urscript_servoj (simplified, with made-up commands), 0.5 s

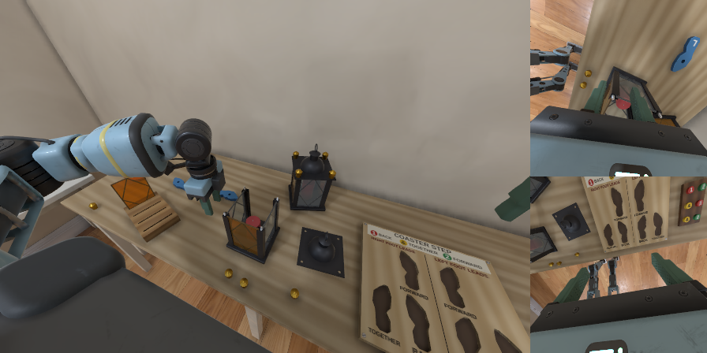R joints -3 141 39 105 134 -81 40, 437 -267 405, 0 0 -100, 0 -100 0, 110. L joints 108 64 -84 119 89 -93 -24, 425 304 199, 0 0 -100, 98 18 0, 42. Torso joints 443. Base. Head 23 40. Camera 171 34 592, 70 30 -65, 39 -92 0
right: servoj([-0.0520, 2.4544, 0.6821, 1.8327, 2.3339, -1.4167, 0.6989])
right: rq_move(0)
left: servoj([1.8797, 1.1139, -1.4683, 2.0818, 1.5498, -1.6168, -0.4219])
left: rq_move(157)
set_torso([0.443])
set_base([0.000, 0.000, 0.0000])
set_head([0.4002, 0.7045])

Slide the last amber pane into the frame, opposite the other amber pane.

right: servoj([-0.0489, 2.4544, 0.6830, 1.8312, 2.3345, -1.4197, 0.6984])
left: servoj([1.9005, 1.3798, -1.4679, 1.9022, 1.5671, -1.6196, -0.4857])
set_torso([0.442])
